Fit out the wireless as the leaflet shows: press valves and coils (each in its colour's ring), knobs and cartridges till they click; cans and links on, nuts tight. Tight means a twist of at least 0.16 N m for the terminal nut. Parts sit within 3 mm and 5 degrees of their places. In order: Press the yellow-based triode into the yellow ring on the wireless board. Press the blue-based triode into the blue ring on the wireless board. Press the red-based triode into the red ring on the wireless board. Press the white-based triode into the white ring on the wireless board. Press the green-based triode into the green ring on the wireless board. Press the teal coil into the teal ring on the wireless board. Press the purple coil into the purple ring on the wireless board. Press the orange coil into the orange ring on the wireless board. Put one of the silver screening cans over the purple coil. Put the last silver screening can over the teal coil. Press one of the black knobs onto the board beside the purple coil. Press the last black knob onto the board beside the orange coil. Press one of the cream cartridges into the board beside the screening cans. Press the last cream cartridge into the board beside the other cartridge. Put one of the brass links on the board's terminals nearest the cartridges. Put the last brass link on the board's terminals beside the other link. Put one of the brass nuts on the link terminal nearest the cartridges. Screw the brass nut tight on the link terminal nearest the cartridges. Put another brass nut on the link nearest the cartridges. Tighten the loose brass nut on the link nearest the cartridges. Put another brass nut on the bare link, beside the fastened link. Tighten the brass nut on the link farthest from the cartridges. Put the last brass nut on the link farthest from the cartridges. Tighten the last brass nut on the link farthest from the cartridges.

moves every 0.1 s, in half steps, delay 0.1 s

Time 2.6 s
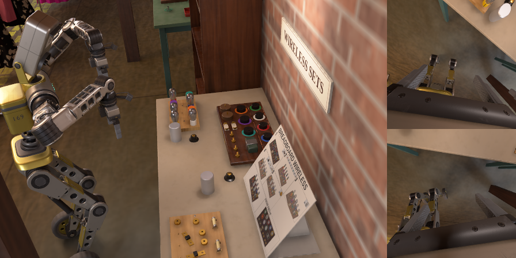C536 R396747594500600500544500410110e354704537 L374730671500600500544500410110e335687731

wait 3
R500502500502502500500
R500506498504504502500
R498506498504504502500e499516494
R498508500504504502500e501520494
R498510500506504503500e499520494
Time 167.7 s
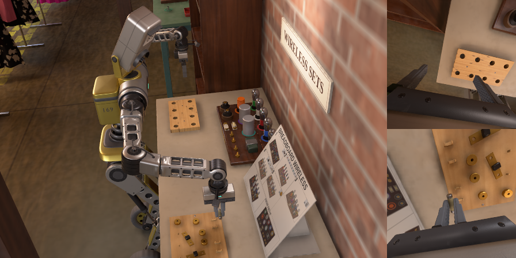C536 R500794519500600499400500491012e428728520 L464764747500600500509500400110e402727779

R510496605
R510496605
R510496605
R512496604
R512496604e552498513
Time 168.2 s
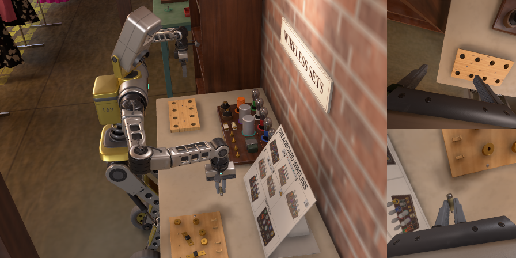C536 R503793552500600499400500491012e438730522 L464764747500600500509500400110e402727779

R510496605e557496518
R510496605e560500523
R510496605e565504529
R512496604e569502536
R510496605
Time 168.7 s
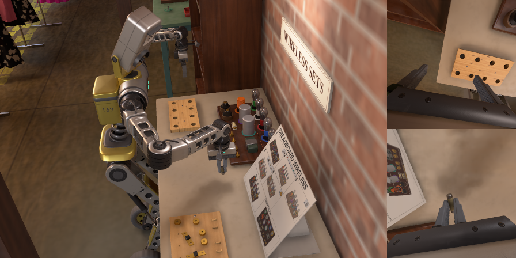C536 R505792578500600499400500491012e456730530 L464764747500600500509500400110e402728779

R510496605
R510496605
R512496604
R511496603
R509496604e560498575
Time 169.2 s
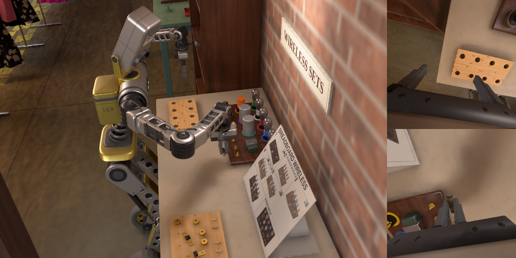C536 R508791607499600499400499491012e475731547 L464764747500600500509500400110e402727779

R510496605e554492578
R512496604e550498587
R512494604
R510496605
R510496605
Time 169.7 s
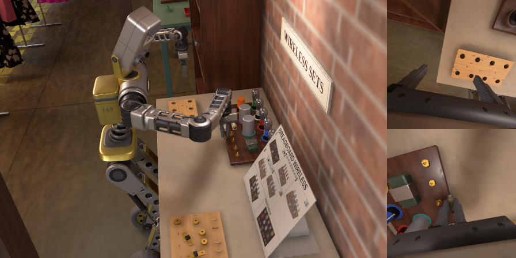C536 R511790637499600499400499491012e488731572 L464764747500600500509500400110e402728779

R510496605
R510500601
R510518583
R507534560
R502536530
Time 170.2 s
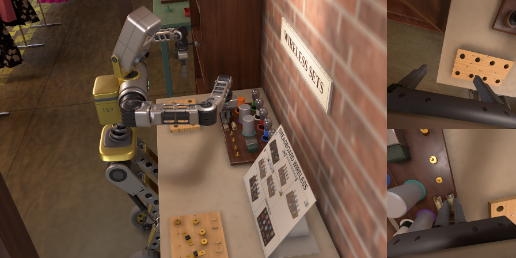C536 R514793664499600499400499491012e491733596 L464764747500600500509500400110e402728779

R502528508
R502516499
hold
R500500500
hold
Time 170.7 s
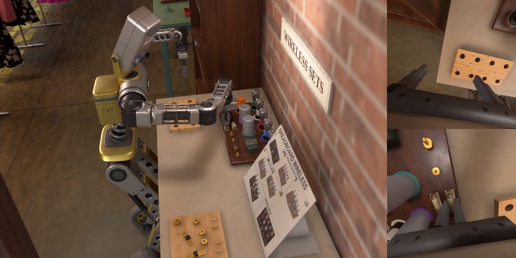C536 R514797665500600500400500491012e491735597 L464764747500600500509500400110e402728779

hold
R500500500
R503504501500502500500
R503508501
R501510502
R500510500
R500512500
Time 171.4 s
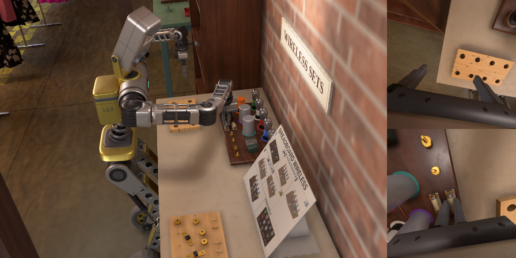C536 R514799665500600500400500492012e491736598 L464764747500600500509500400110e402728779

R499512498
R500518500
R502514499
R502518499
R502520499
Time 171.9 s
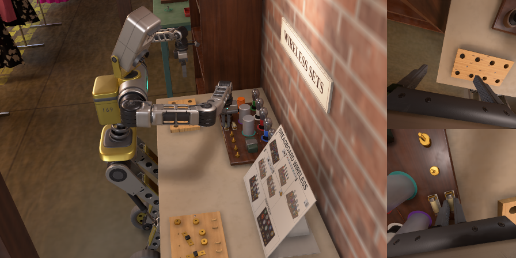C536 R514801665500600500400500491012e491737598 L464764747500600500509500400110e402728779

R500500500500500500500
R502500499
hold
hold
hold
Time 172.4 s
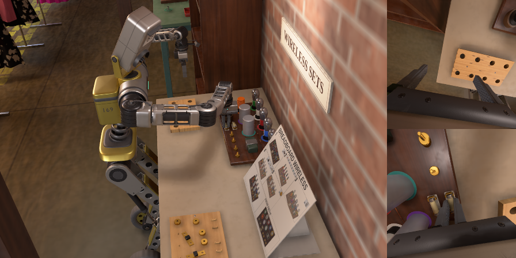C536 R514801665499600500400499491012e491737598 L464764747500600500509500400110e402728779

hold
R502502499500500500511
hold
R500500500
R500488500
R500472500502500499509
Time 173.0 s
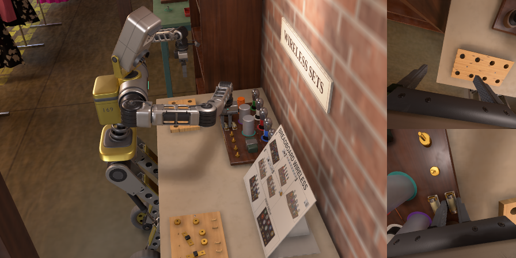C536 R514799665499600500400499491032e491737598 L464764747500600500509500400110e402728779

R493460479
R486452451499498498500
R480466424500496500500
R476488407498494501500
R471502398498492501500
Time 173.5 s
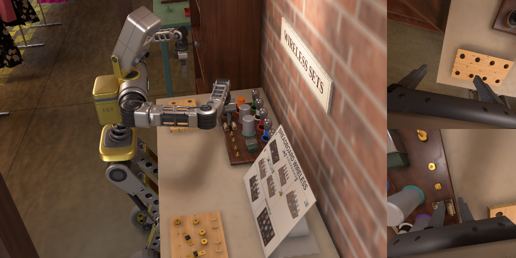C536 R510791650501600500401501489032e490732580 L464764747500600500509500400110e402728779

R470504396501492502500
R470504396501492502500
R470504396498492501500
R470506396498492501500
R470506396498494501500
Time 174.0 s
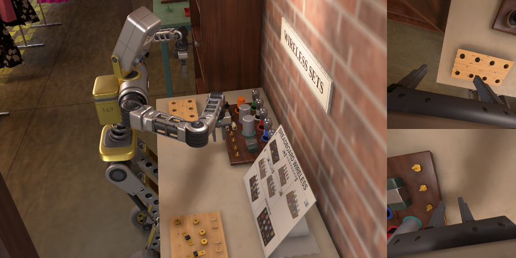C536 R502792621501600500402501481032e479732553 L464764747500600500509500400110e402728779

R471504398499494503500
R471504398499492503500
R473504397500492500500
R473504397500494500500
R471502398498494501500
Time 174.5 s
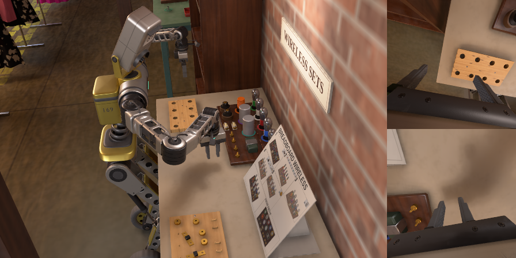C536 R494793590501600501403501474032e456731531 L464764747500600500509500400110e402728779

R471502398498492501500
R473504397500492500500
R473504397500494500500
R471502398498494501500
R471502398498492501500
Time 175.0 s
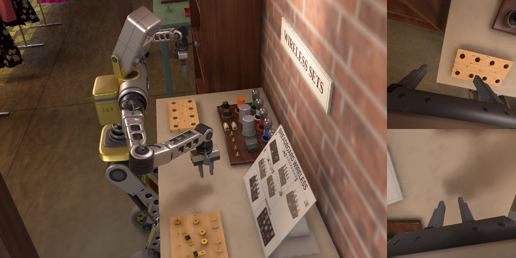C536 R486794561500600500405500468032e429729520 L464764747500600500509500400110e402728779

R471504398500492500500
R471504398500494500500e424496497
R473504397498494501500e435500501
R474502399500492500500e445500502
R474502399500492500500e451496506
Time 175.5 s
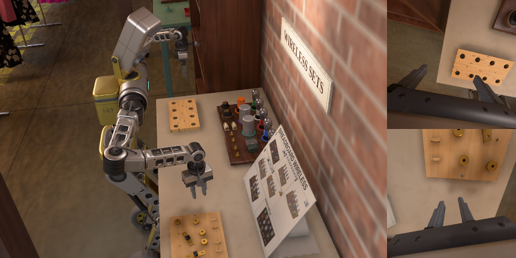C536 R479795535500600501408501462032e409727520 L464764747500600500509500400110e402728779

R471504398500492500500e460496505
R471504398498494501500e469498505
R471502398498494501500e480500504
R475502405500492500500
R477502417499494498500
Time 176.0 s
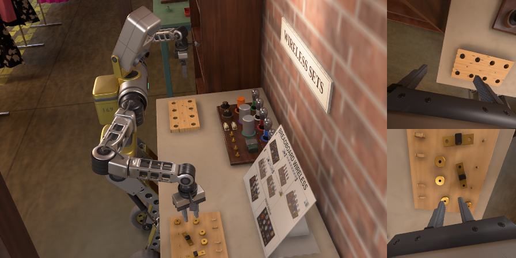C536 R471796507500600501410501456032e401727521 L464764747500600500509500400110e402728779

R483502439497496499500
R490500460
R496500480
R499500494500498500500
hold
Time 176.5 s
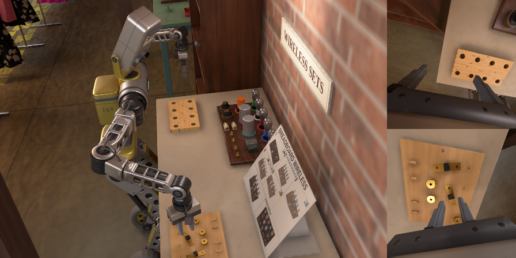C536 R468796497501600501412501453032e401726521 L464764747500600500509500400110e402728779

hold
hold
R501512502498500501500
R501524502
R501536502
R501544502
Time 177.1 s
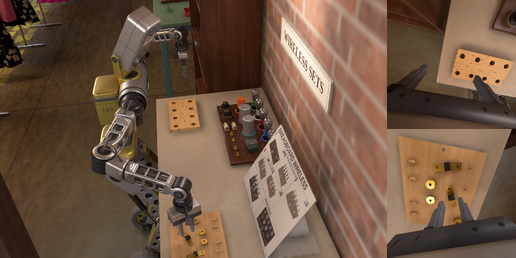C536 R468801498500600500412500453032e403726521 L464764747500600500509500400110e402728779

R501536502
R500522500
R499510498
hold
hold
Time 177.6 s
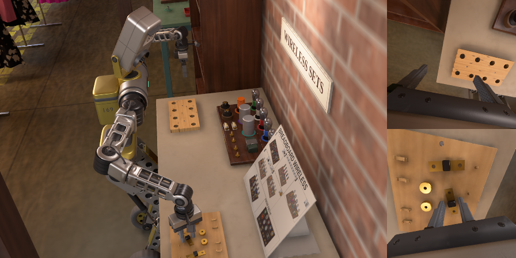C536 R468806498500600500412500453032e404726521 L464764747500600500509500400110e402728779

R500500500500498500477
hold
hold
hold
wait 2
R502482504e493508499
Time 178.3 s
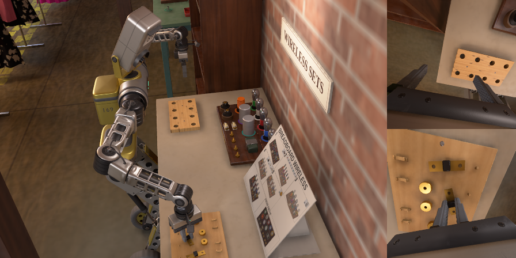C536 R468806498500600500412500453017e404726521 L464764747500600500509500400110e402728779

R504466512500502500500
R514460540500504500500
R527462572501504502500
R535474592501506502500
R537486600500508500500
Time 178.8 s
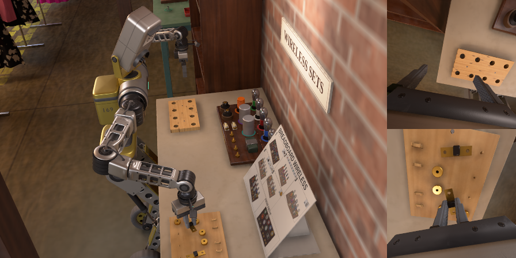C536 R474797512500600500410500456017e404726521 L464764747500600500509500400110e402728779

R536490603500508500500
R536490603500508500500
R538490602500510500500
R538490602502510499500
R538490602502508499500
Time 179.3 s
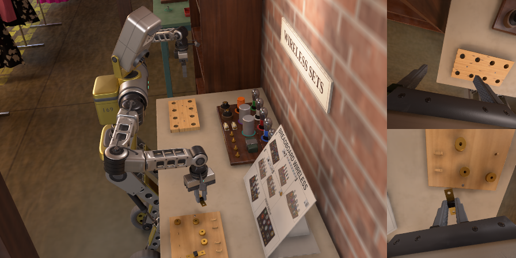C536 R485794543500600499407500464017e416727519 L464764747500600500509500400110e402728779

R536490603501508502500
R539490604501508502500
R538490602502510499500
R538490602502510499500e590504520
R538490602500508500500e597498530
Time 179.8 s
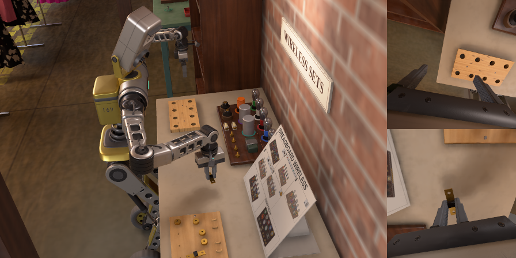C536 R494792569499600500404499472017e440729523 L464764747500600500509500400110e402727779

R538490602500508500500
R536490603502508499500
R536490603502508499500
R538490602500508500500
R538490602500508500500
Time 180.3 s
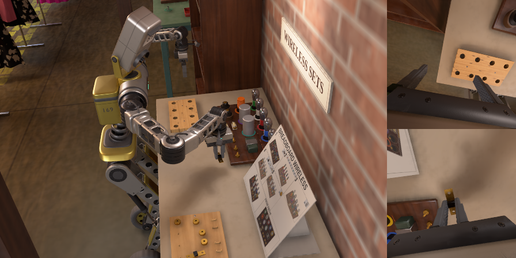C536 R506789601499600500402499480017e466730538 L464764747500600500509500400110e402728779

R538490602501510497500e574494576
R538488602501510497500e568488582
R538488602502508499500e562492587
R538490602500508500500e550500591
R536494599500508500500e545502594
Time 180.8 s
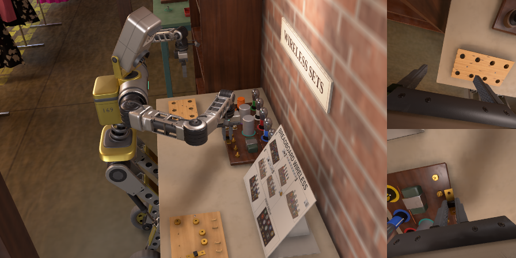C536 R515786626499600500401499488017e484728562 L464764747500600500509500400110e402728779

R530512586502506499500
R523530565
R513534534501502497500
R505530509
R502518499
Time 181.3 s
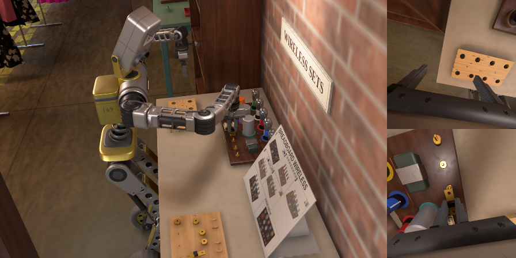C536 R520792641500600500400500491017e489732576 L464764747500600500509500400110e402727779

hold
R500500500
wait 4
R499504498500498500500
R499508498
R499510498
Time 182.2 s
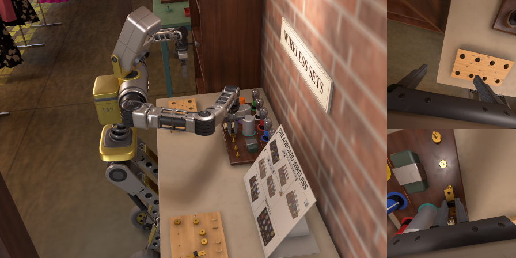C536 R520793641500600500400500490017e489733576 L464764747500600500509500400110e402727779

R500510500
R500512500
R500512500
R500510500
R500510500
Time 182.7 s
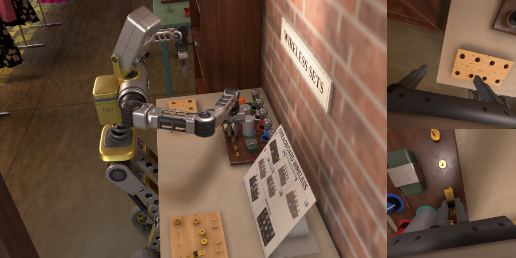C536 R520796640500600500400500490017e489734576 L464764747500600500509500400110e402727779

R500512500
R500512500
R500512500
R500510500
R500516500
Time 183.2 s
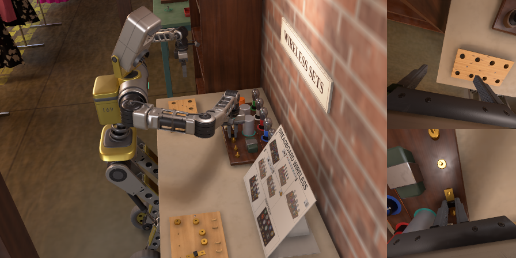C536 R520799641500600500400500490017e489735576 L464764747500600500509500400110e402727779

R500500500
hold
hold
hold
hold
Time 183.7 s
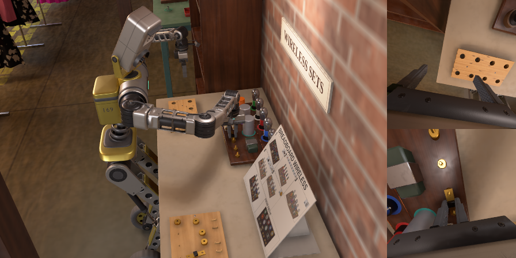C536 R520799641500600500400500490017e489735576 L464764747500600500509500400110e402728779

hold
R500500500500500500510
hold
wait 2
R500498500
R500484500
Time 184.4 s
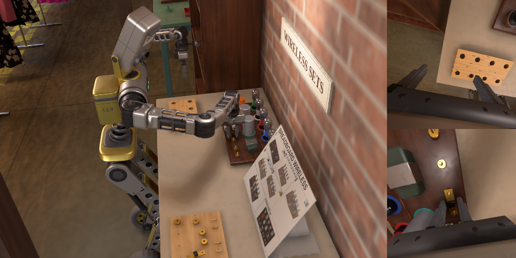C536 R520798641500600500400500490027e489735576 L464764747500600500509500400110e402727779

R499466494500500500505
R492456468500506500500
R483458437500514500500
R477476413500520500500
R472496400498524501500
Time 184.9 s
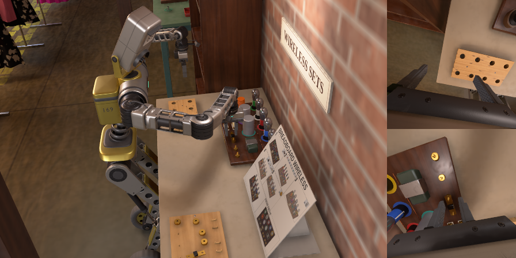C536 R516789625501600500400501502032e485731563 L464764747500600500509500400110e402727779

R470504396499526503500
R469506394501526502500
R469504394500526500500
R471504393498526501500
R472504395498526501500
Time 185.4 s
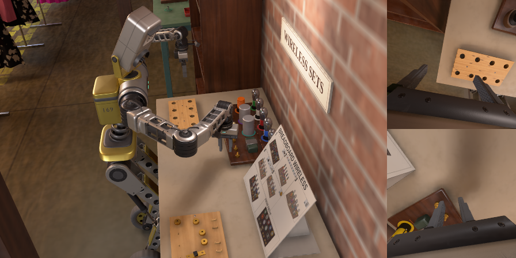C536 R509790599500600500403500525032e468731539 L464764747500600500509500400110e402727779

R470506396500526500500
R469504394501524502500
R471504393499524503500
R470504396498526501500
R470504396500526500500
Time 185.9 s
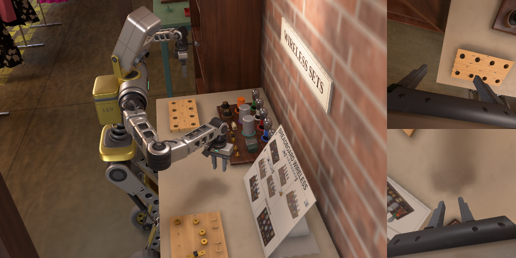C536 R500792569500600500412500548032e444730525 L464764747500600500509500400110e402727779

R472504395500526500500
R471506393498526501500
R470506396498526501500
R472504395500526500500
R471504393500526500500
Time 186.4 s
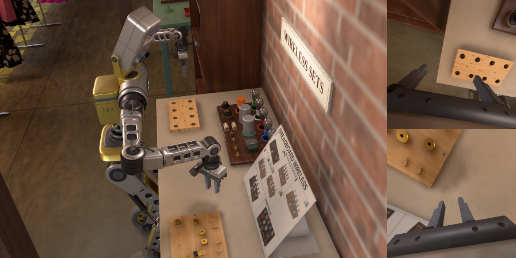C536 R491793537500600501428499570032e424728520 L464764747500600500509500400110e402727779

R469504394500526500500e452500498 Le500498500
R470504396498526501500
R472504395498526501500
R472504395498526501500
R470504396499524498500
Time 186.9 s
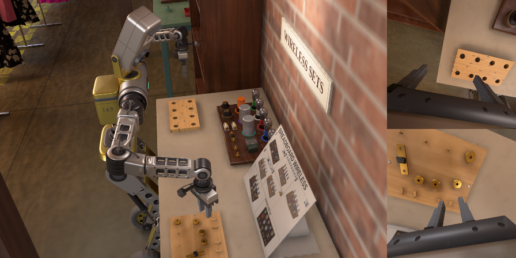C536 R484794511499600501446499584032e414727520 L464764747500600500509500400110e402727779

R469504394499524498500
R470504396500526500500
R475504405498524501500
R478504419498520501500
R485502442498514501500
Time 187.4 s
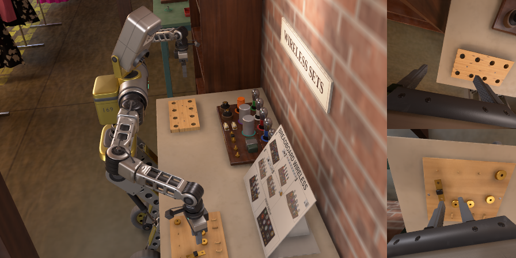C536 R476795482500600501468499595032e415727520 L464764747500600500509500400110e402727779

R491502466498508501500
R497502486
hold
R500500500
hold
hold
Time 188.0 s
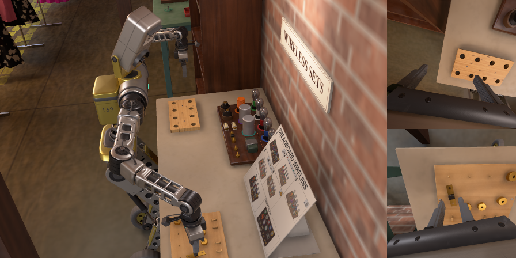C536 R475796479499600500470500595032e417727519 L464764747500600500509500400110e402727779

hold
R503510501499502498500
R503524501
R503536501
R502544499
R500536500
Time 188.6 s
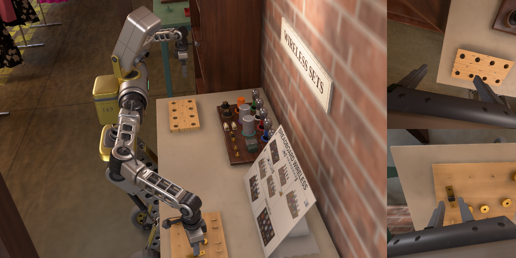C536 R476803479500600500471500596032e419727520 L464764747500600500509500400110e402727779

R500522500
R500510500
hold
hold
R500500500500500500476
